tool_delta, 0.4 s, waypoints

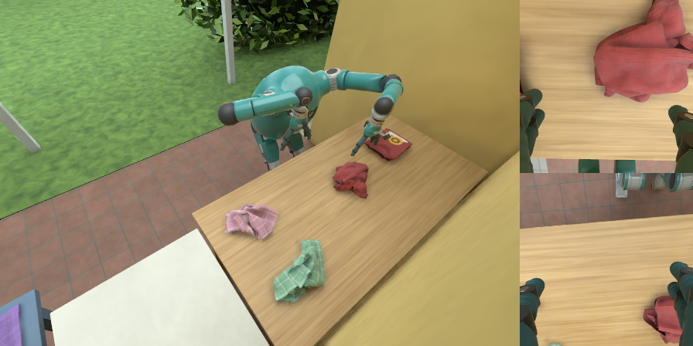R 180 760 837, 0 100 0, 83 0 56, 126, tips 0 -75 146, 12 74 147, -12 74 147. L 521 809 857, 0 100 0, -83 0 -56, 126, tips 0 75 145, 12 -74 147, -12 -74 147. Base. Camera 1763, 2 76 65, 100 -2 0

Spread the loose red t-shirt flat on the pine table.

R500501500 L500499500 B533443513
